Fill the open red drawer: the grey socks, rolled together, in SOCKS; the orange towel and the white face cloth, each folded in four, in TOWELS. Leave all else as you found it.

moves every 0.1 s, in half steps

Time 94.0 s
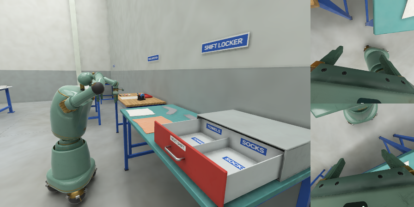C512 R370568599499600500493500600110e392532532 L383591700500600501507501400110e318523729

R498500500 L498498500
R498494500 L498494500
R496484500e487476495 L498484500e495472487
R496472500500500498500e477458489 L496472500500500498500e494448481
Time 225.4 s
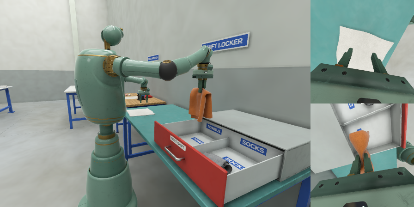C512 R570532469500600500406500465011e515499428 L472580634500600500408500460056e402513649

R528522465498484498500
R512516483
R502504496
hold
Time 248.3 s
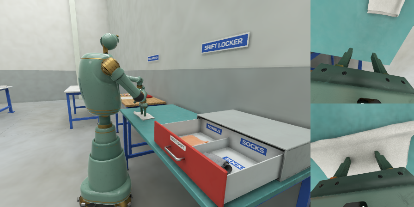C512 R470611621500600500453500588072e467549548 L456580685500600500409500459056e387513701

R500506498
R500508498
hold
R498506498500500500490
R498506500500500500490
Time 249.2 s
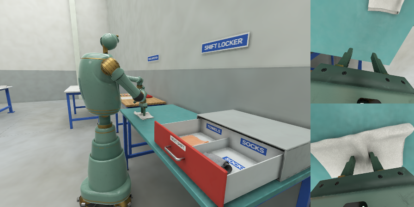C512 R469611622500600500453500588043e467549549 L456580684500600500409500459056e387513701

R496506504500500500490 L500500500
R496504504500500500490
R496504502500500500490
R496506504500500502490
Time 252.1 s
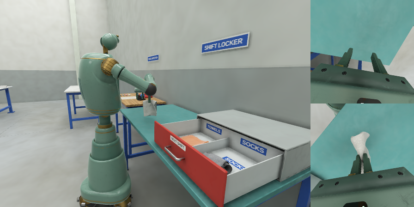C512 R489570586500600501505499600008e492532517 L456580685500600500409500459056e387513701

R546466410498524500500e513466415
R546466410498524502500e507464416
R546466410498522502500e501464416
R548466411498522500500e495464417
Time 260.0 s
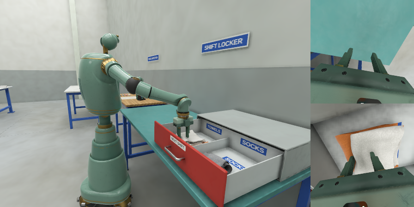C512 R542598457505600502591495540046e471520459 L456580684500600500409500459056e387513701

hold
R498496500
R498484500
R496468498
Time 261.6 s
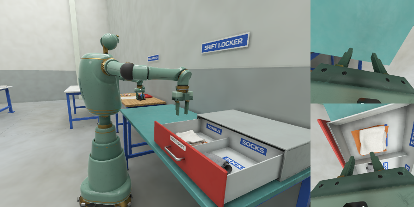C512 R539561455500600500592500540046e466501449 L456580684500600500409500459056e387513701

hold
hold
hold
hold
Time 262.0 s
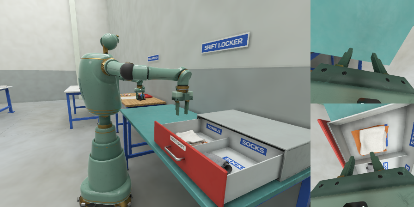C512 R539561455500600500592500540046e466501450 L456580684500600500409500459056e387513701

hold
hold
hold
hold
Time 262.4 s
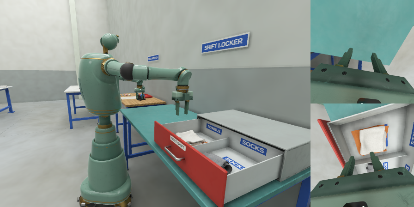C512 R539561455500600500592500540046e466501450 L456580684500600500409500459056e387513701

done
